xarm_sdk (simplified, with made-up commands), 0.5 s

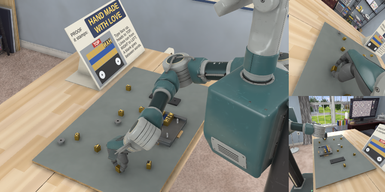R 357 203 34, 1 -1 -100, 100 1 1, 6, tips 15 30 125, 16 59 126, 6 44 69, -10 40 61, -21 39 55. Camera -283 707 885, 59 -57 -58, -70 -72 0
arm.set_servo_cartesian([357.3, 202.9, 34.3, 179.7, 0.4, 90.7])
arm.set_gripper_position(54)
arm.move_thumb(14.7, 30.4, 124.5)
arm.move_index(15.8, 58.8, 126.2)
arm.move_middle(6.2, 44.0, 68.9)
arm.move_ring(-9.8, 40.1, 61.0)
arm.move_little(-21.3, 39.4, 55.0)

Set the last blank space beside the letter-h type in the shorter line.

arm.set_servo_cartesian([361.3, 176.5, 83.0, 179.8, 0.5, 92.7])
arm.set_gripper_position(0)
arm.move_thumb(16.0, 36.5, 122.7)
arm.move_index(17.1, 52.8, 123.9)
arm.move_middle(6.2, 44.1, 68.4)
arm.move_ring(-9.7, 40.7, 61.5)
arm.move_little(-21.0, 40.1, 54.3)
